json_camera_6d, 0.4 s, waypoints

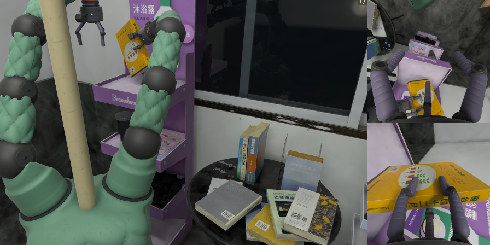R -241 -402 1467, -63 11 77, -61 -68 -40, 49. L -358 -316 1182, 0 91 42, -96 11 -24, 102. Camera 875, 0 -91 -42
{"right": {"position": [-0.241, -0.402, 1.467], "rotation": [-0.484, 0.721, -0.497, -0.610, -0.684, -0.399], "gripper": 0.049}, "left": {"position": [-0.358, -0.316, 1.182], "rotation": [0.267, 0.407, -0.874, -0.964, 0.113, -0.241], "gripper": 0.102}}

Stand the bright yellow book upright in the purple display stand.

{"right": {"position": [-0.259, -0.396, 1.495], "rotation": [-0.488, 0.731, -0.477, -0.607, -0.677, -0.416], "gripper": 0.040}, "left": {"position": [-0.358, -0.316, 1.182], "rotation": [0.267, 0.408, -0.873, -0.964, 0.114, -0.241], "gripper": 0.102}}
